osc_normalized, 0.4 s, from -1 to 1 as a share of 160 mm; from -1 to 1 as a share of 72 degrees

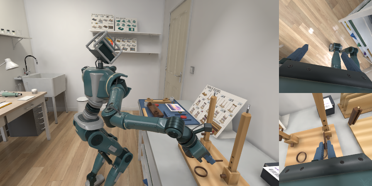R 72 -841 124, 59 -45 -67, -60 -80 0, 13. L 329 331 135, 0 0 -100, 0 -100 0, 110. Base. Camera -444 -996 514, 63 72 -28, 76 -65 3

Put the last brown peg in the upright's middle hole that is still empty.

[0.000, 0.000, 0.000, 0.000, 0.000, 0.000, 1.00, 0.000, 0.000, 0.000, 0.000, 0.000, 0.000, -1.00, -0.018, -0.125, -0.005]
